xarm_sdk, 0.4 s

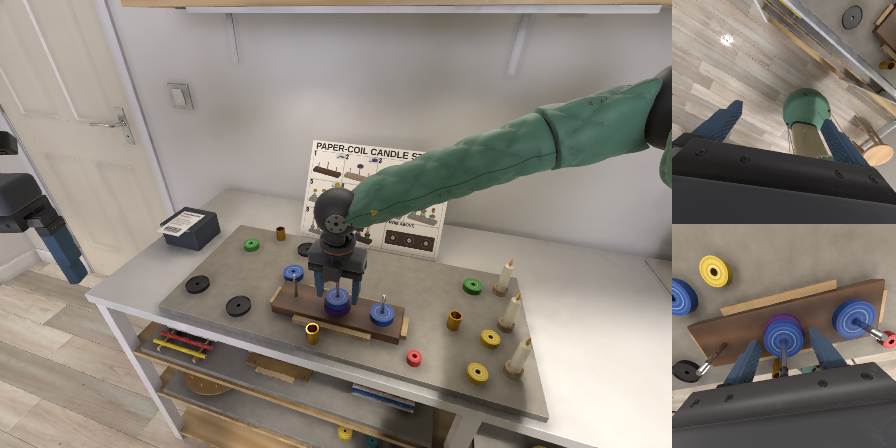R 635 -23 82, 0 0 -100, -34 -94 0, 67. L 447 364 326, 0 0 -100, 0 -100 0, 110. Camera 150 0 585, 83 -3 -55, -4 -100 0
right.set_servo_cartesian([635.0, -23.0, 81.5, 179.8, 0.2, -19.9])
right.set_gripper_position(521)
left.set_servo_cartesian([447.1, 363.7, 326.1, 179.8, 0.0, 0.0])
left.set_gripper_position(850)

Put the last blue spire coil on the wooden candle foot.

right.set_servo_cartesian([648.3, -11.7, 157.1, 179.8, 0.1, -19.9])
left.set_servo_cartesian([446.2, 363.7, 326.7, 179.8, 0.0, 0.0])
